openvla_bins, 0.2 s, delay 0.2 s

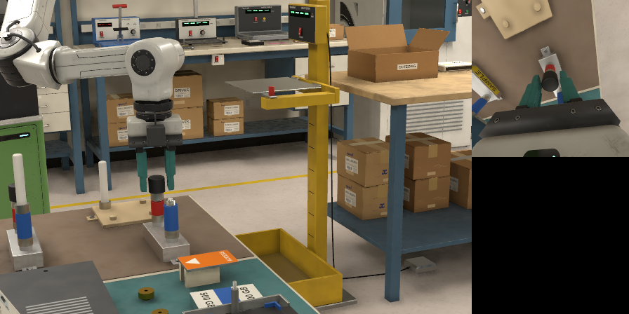R -144 47 1346, 2 97 24, 98 -6 17, 38. Base. Camera 1345, -2 -97 -25

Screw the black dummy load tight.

128 128 128 126 46 107 103 128 128 128
